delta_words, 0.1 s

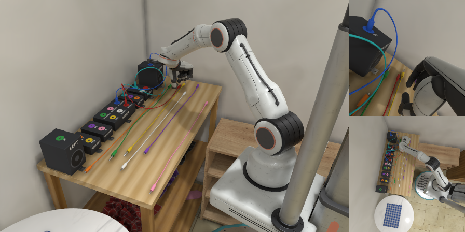R 27 721 1410, 7 99 13, 39 -15 91, 7, tips 25 46 155, 25 87 157, 9 62 105, -14 57 94, -30 55 85. Base. Camera 1620, 0 55 84, 100 -1 0

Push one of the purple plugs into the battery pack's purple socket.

R right 20 down 6 away 17 tipaway 2 cw 15 tipleft 3 close 1t500500500i500500500m500500500r500500500l500500500 B500500500
